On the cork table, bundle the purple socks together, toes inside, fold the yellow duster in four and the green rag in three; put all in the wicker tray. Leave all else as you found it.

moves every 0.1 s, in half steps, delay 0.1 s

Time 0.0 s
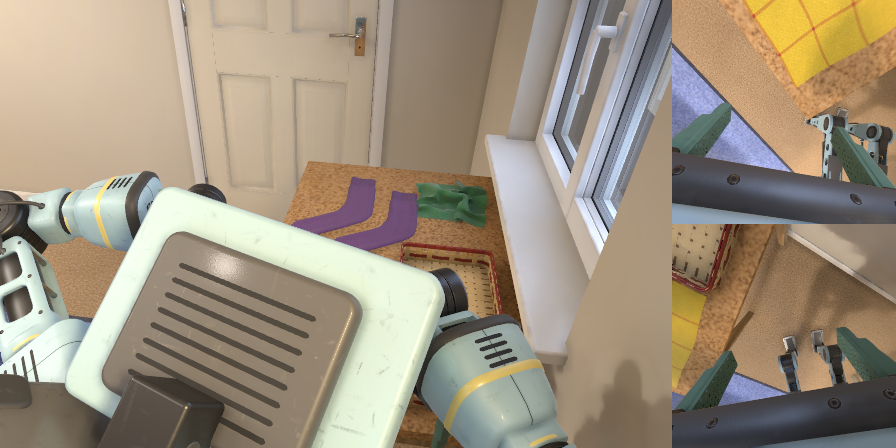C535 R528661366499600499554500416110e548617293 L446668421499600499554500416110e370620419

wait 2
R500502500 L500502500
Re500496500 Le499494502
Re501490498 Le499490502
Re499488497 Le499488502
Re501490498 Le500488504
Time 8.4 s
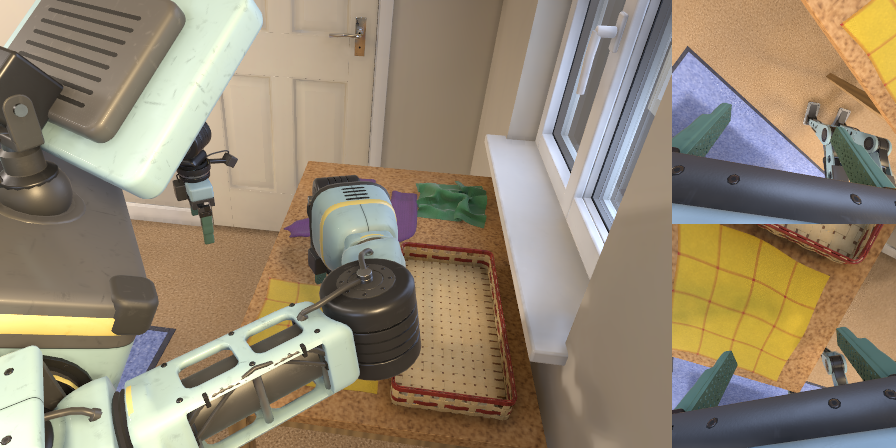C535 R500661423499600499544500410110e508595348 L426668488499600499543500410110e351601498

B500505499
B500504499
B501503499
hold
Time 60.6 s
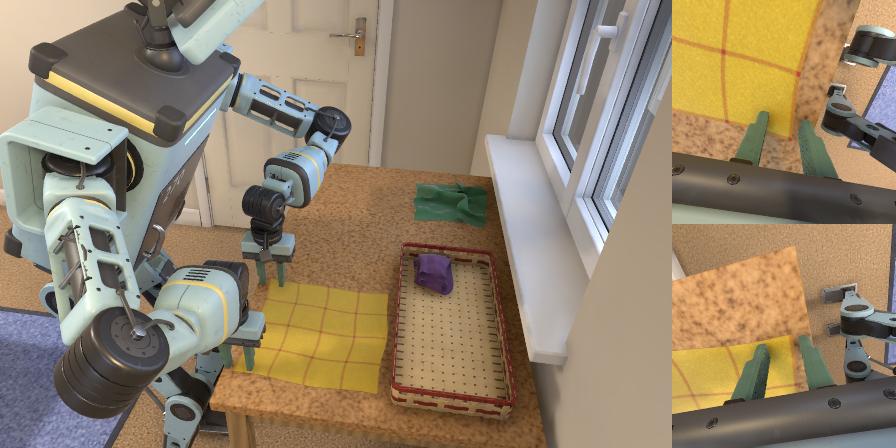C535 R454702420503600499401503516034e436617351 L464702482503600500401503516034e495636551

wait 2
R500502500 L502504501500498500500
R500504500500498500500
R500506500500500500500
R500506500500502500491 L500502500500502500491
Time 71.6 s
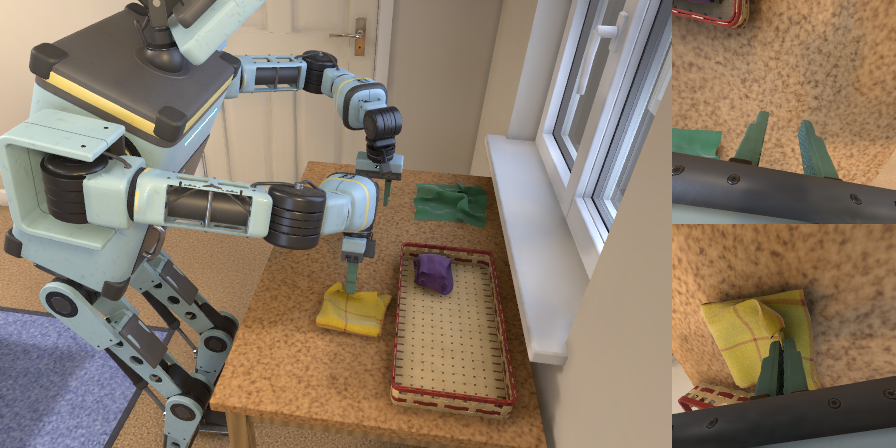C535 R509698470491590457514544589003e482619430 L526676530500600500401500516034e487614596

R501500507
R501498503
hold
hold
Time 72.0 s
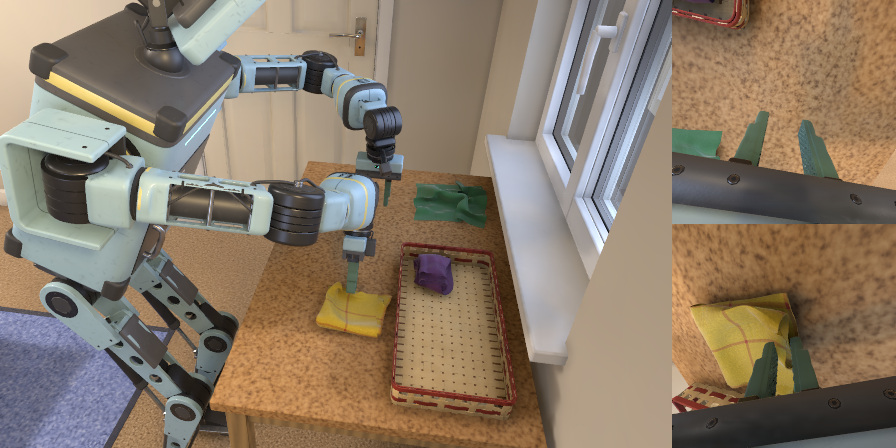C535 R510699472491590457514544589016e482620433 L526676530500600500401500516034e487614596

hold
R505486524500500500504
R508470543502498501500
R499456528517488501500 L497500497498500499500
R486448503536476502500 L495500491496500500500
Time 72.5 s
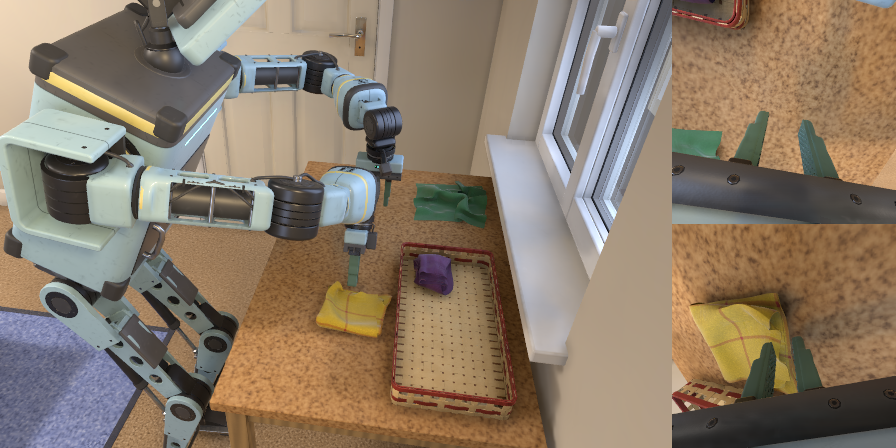C535 R511696477491590457513543589020e481619437 L526676530500600500401500516034e487614596

R479448482547462503500 L493500482495500502500
R475460476549450501504 L489500476493500501500
R471474466543438501500 L485500468491500501500
R471488455532430501507 L480502459491502501500
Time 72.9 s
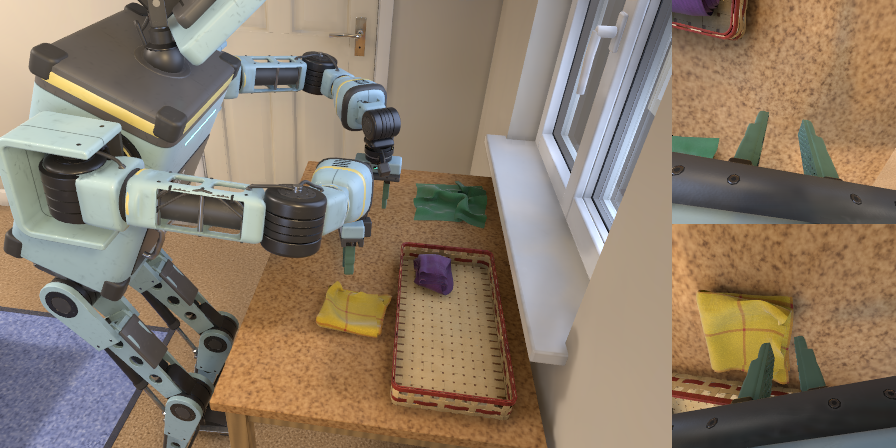C535 R507686475498599486487513598024e482612413 L525676526499600496401500516034e487615596

R471496446523424497500 L476502449490502502500
R471498440519422495508e462492406 L474502443490502502500
R474498434517422492500 L470504437488502502500
R474498433514422488507 L467506429488502502500
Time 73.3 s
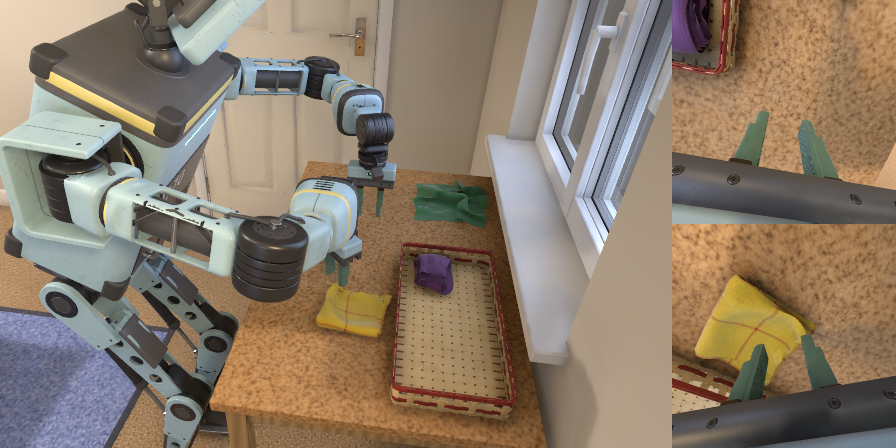C535 R501684464502600507435496576039e475611390 L520677516498599489402500518034e489617592

R475500437512424488500 L462506416490502502500e521512457
R479498443510432487500 L457506406490502502503e524512443
R486498461506454492500 L453510402e525516432
R493500480502476496500 L451516401497500501511e524522419
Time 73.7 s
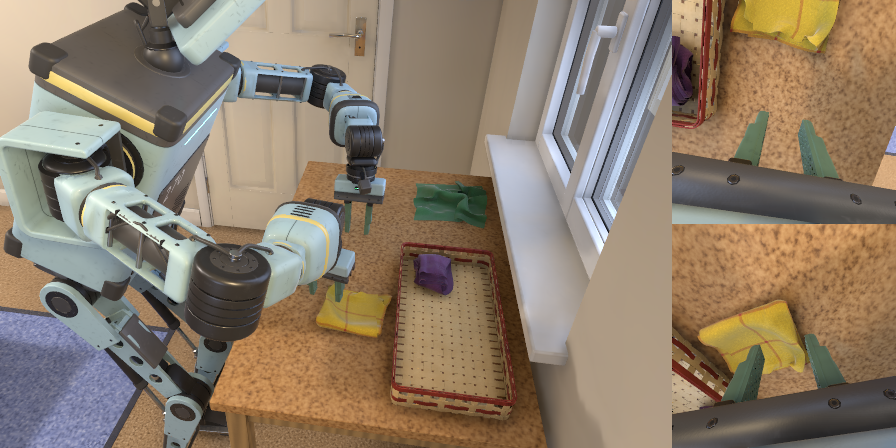C535 R496683450504598519405498530046e464610372 L511678498496598481402500519036e493620583

L452524397e521524411
R499502497 L455530401e514524410
R500500500500500500500 L469520435
hold
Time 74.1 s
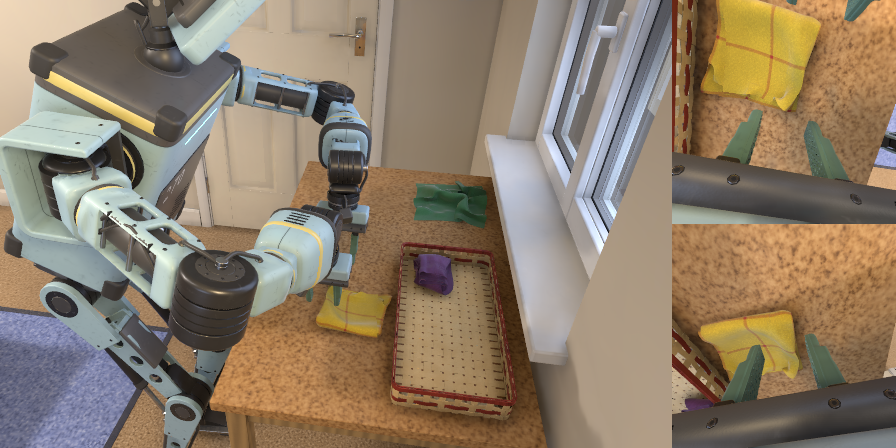C535 R495683447504598520402500519046e462609369 L501683475496598480402500519047e498625563

L500500500
hold
hold
hold
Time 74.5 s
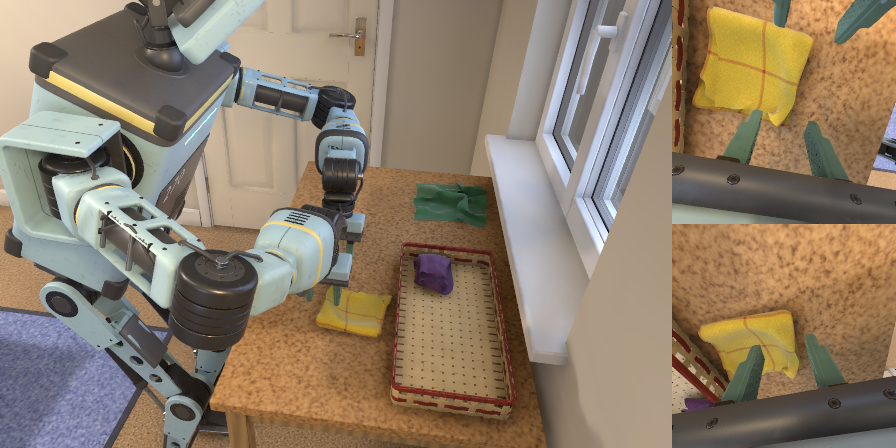C535 R495683448504598520402500519046e462609369 L499684472496598480402500519047e498626561

R498546504503500499504 L504546495496500498508
R499588506504500495500 L508590492495500496500
R498586504503502493500 L507588494496500494500
R499558502504502491500 L503556497492500492500
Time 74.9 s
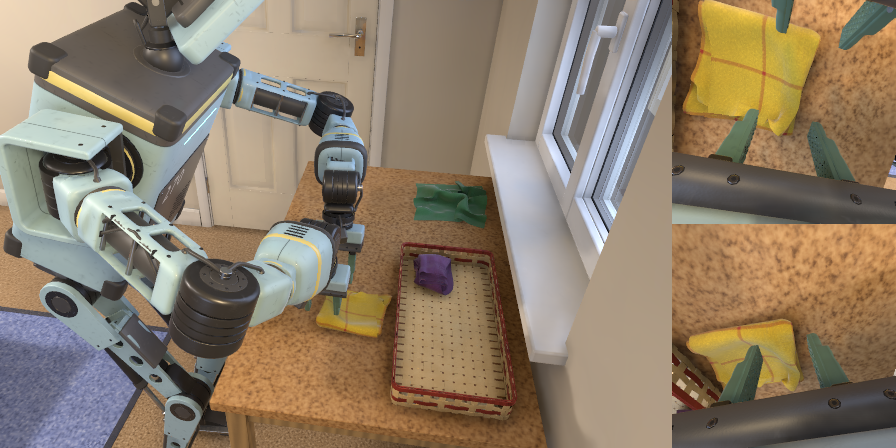C535 R494693448505598521402501519050e462615370 L500694471497598478402501519055e496631560

R499530502 L498528499
Re502498501
R500500500 L500502500
hold
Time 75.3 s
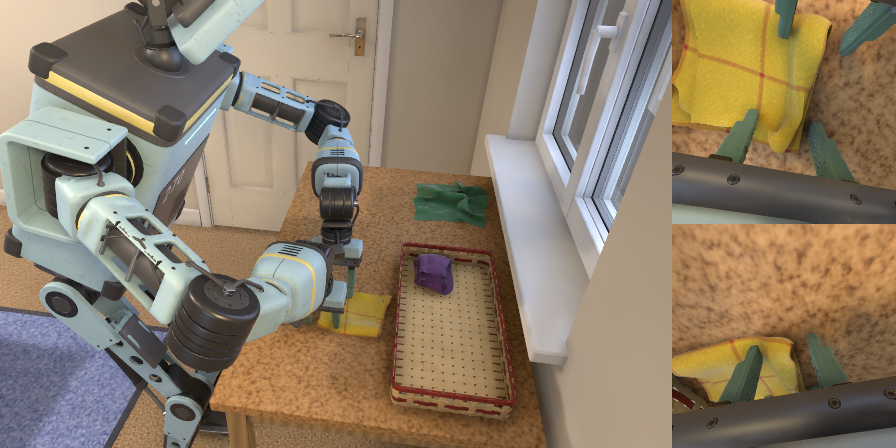C535 R494701448509597523402505520050e461620370 L500701471500597475402505519055e495636561

L500500500
hold
L500502500
R500502500501498498500 L500504500500498500500
R502506501 L501506498
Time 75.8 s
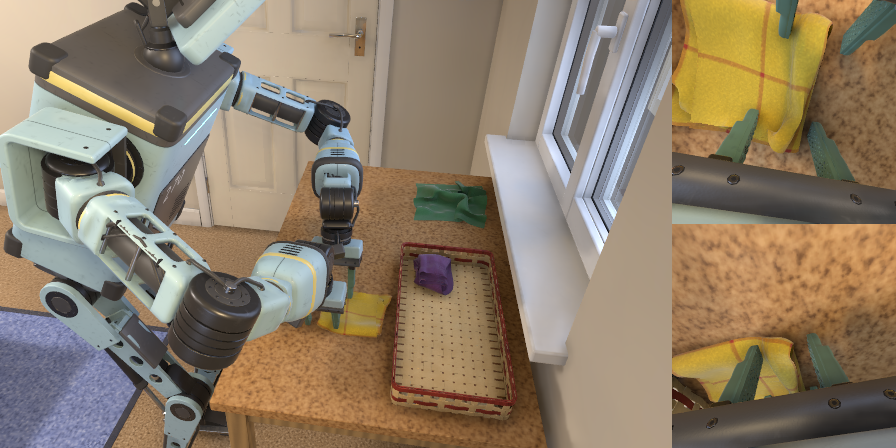C535 R494701448509597523402505520050e461619370 L500701471500597475402505519055e495636561

R501506503500502500500 L501506498500502500500
R504506502499502502487 L503504499500502500486
R508506501500500500500 L509504499
R512504498500500500480 L512506498502500501479
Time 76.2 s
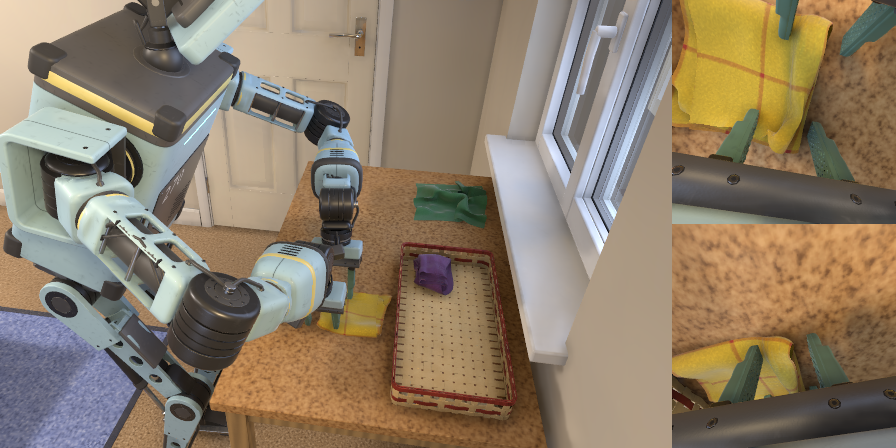C535 R495701448510597523402505520045e461620371 L501702471501597475402506519049e494636561

R512504498 L512506497
R512506498499500502490 L510506498499500502490
R512506497500500500490 L513506499499500502490
R513506495500500500492 L513506499501500503491
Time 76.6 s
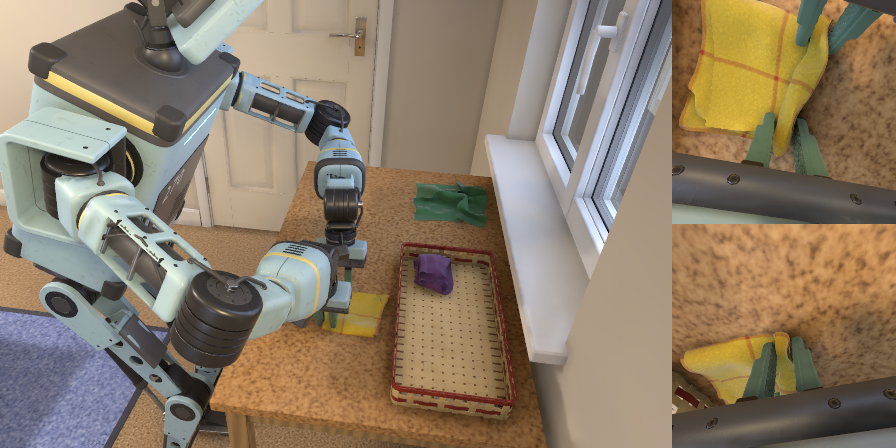C535 R497701448510597523402505520017e462620371 L503701470501597474402506519019e495636560

R513506495500502500492 L516506498502500501491
R510508496 L513506499500500500494
R506506496499500502495 L508508501500500500495
hold
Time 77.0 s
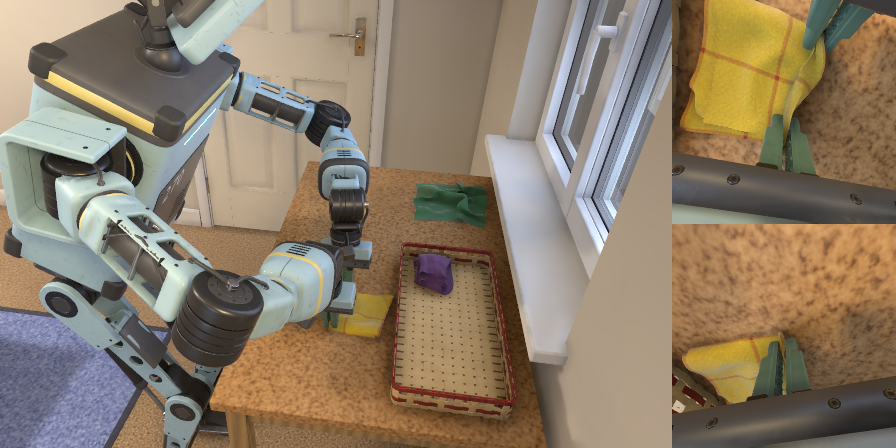C535 R499701448510597523402506521006e462620371 L506701469501597474402506519005e495635559

hold
hold
L501506503503500499490
R503486497 L506486502
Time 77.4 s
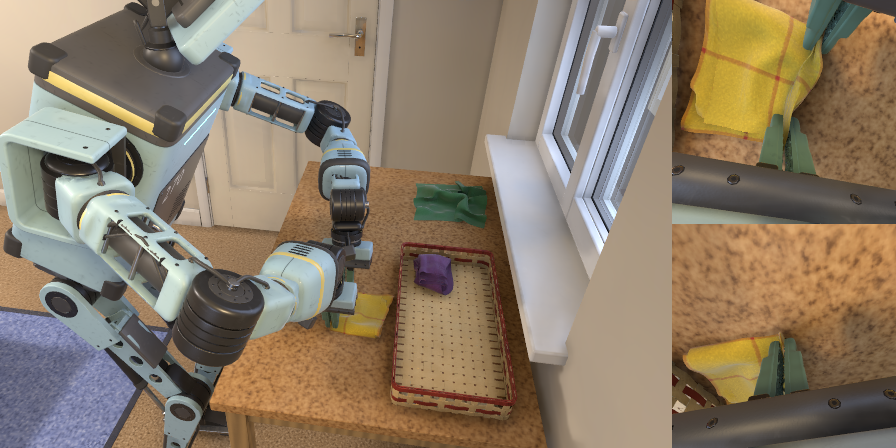C535 R500701448510597523402505520004e462619372 L506701469500597474402506519004e495635559

R511448494 L511448500
R521410492499500497500 L521410496499498497500
R530392491498500495500 L529392493500498496500
R544390488499500493500e501438494 L541388489501498494500e519436491
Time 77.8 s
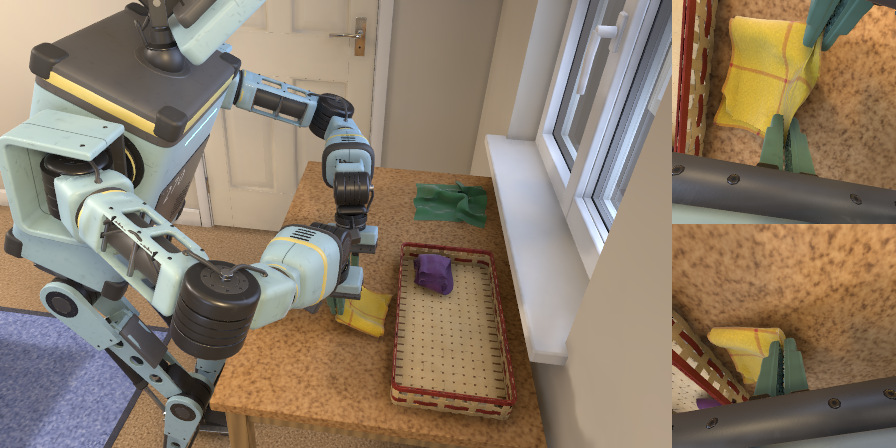C535 R503687447511597523402507520004e462614370 L509688469502597474402507519004e497630560

R557394483498500490500e503440499 L554392486499498491500e518434484
R574402479498500488500e505450504 L571400482498498488500e516440478
R588414477497500486500 L585412480497496486500
R602436474496500483500 L597434476498496484500
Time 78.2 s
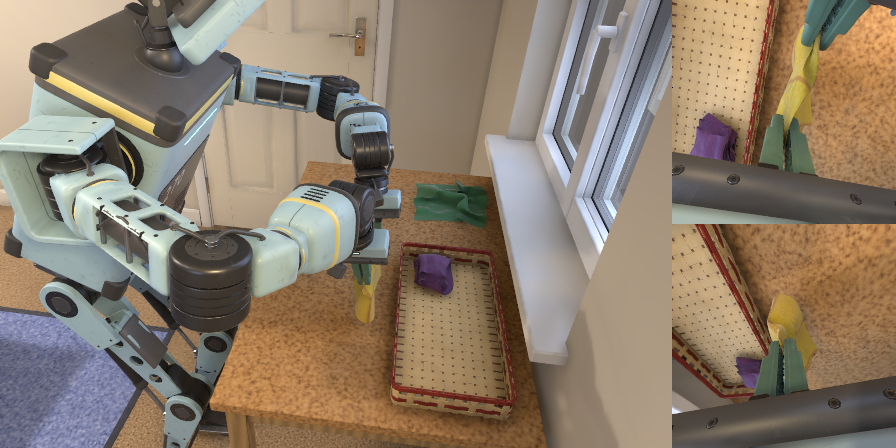C535 R517664443519596522403514520004e462602369 L523665465510596474403514517004e501617556

R615460471495502481500 L609460475498494480500
R622486469495502481500 L616488473498494480500
R624504468495500481500e529508539 L618502472496494479500e498492443
R620514468496500479500 L613514474496496479500e495496439
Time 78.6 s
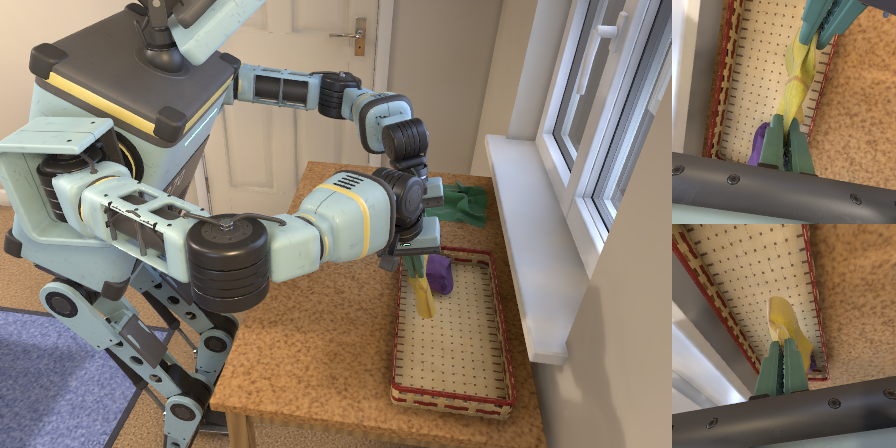C535 R542657437531593520406527520004e467599375 L547657459523593473405527513004e502611546

R608524470495500481500 L603522477498496480500
R593528475496500483500 L591528480499496482500
R555518484498502488500 L555520489498496488500
R520508493 L520508498
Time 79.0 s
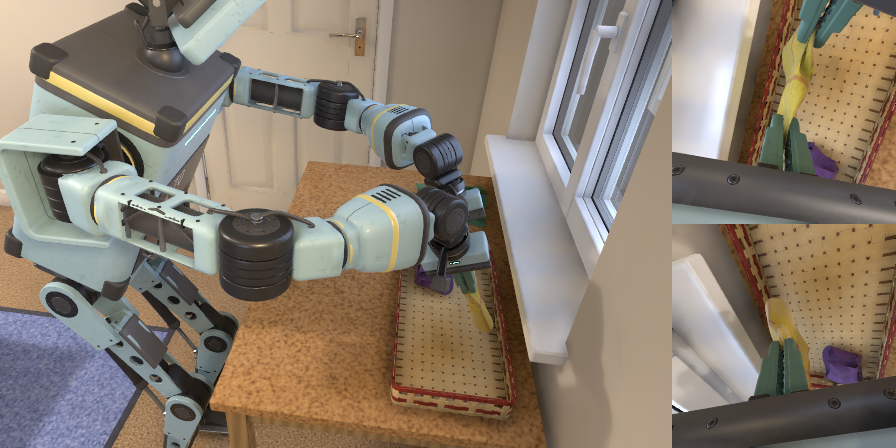C535 R564661431542589518410538519004e473604385 L567662454535589472408539510004e500611532

hold
R498504499498500499500
hold
hold
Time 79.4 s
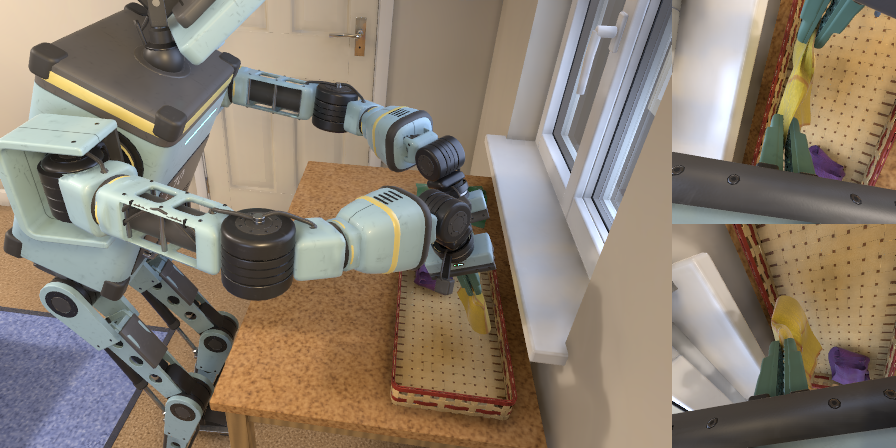C535 R565661431543588518410540519004e474604386 L568662454536589471409540509004e499612530

hold
hold
hold
hold
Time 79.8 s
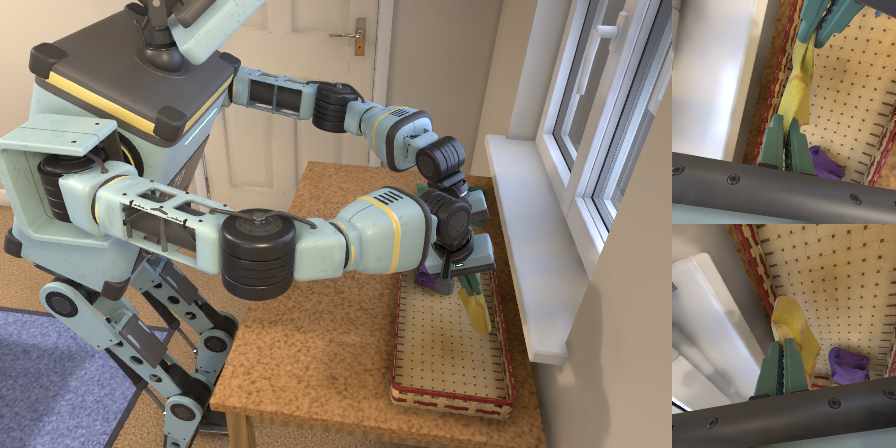C535 R565661431543588518410540519004e474604386 L568662454536589471409540509004e499612530

hold
hold
hold
hold
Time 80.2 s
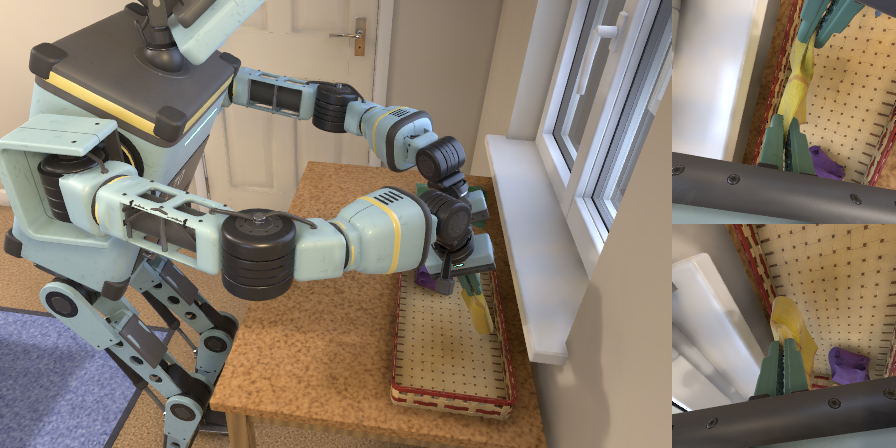C535 R565661431543588518410540519004e474604386 L568662454536589471409540509004e499612530

hold
hold
hold
R496554500498498499500 L496554505
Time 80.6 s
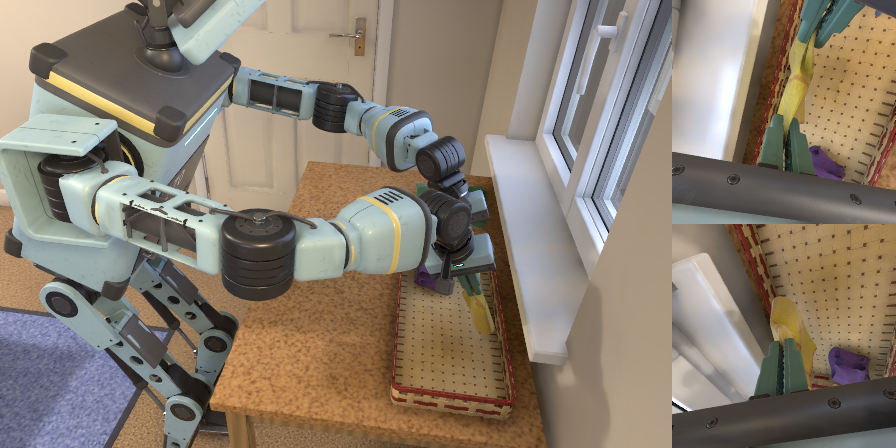C535 R565661431543588518410540519004e474604386 L568662454536589471409540509004e499612530

R486604503 L486604507
R463616506497498501500 L466618509499500502500
R443594506498500504500 L445594511499500502500e499546543
R436582508501500507500 L436582512501500507500
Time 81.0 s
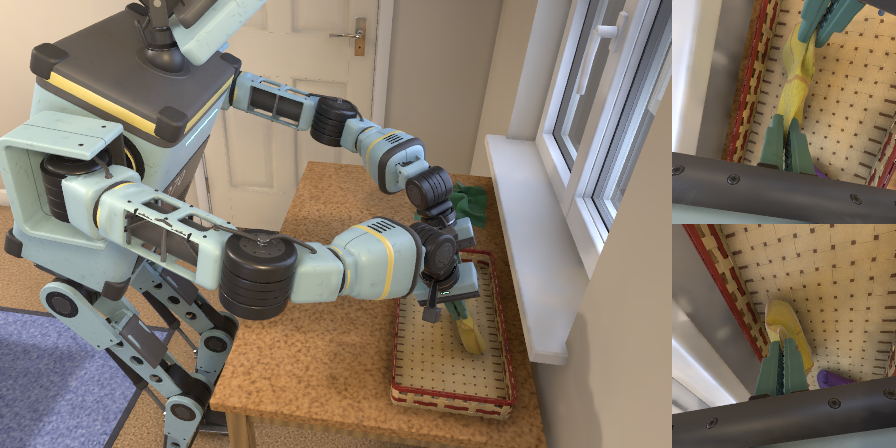C535 R560680432542589517410540518004e473612385 L563681455536589471409540509004e498621532

R439576506501498509500 L441576512502500510500
R448572504500498511500 L450572509503502512500
R460562502502500512517 L461562510502502512516
R476536501501500509500 L477536508501500507500
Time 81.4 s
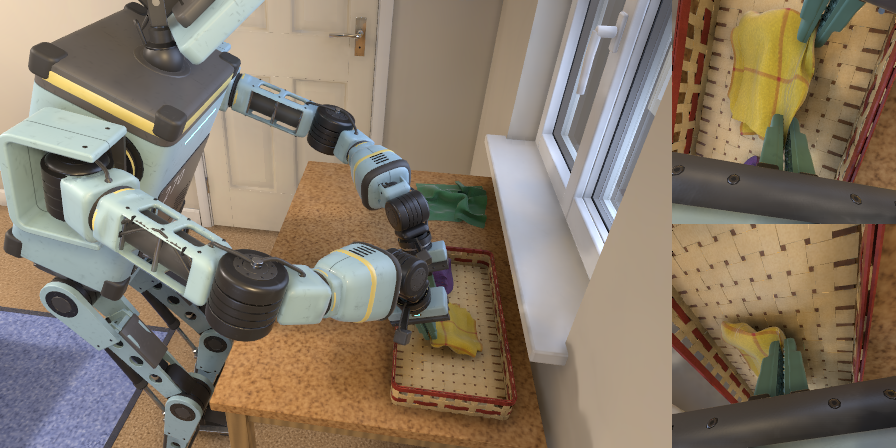C535 R548695434536591518407533517005e470619382 L551696457529592472406533511005e497629538

R491512501
hold
hold
hold
hold
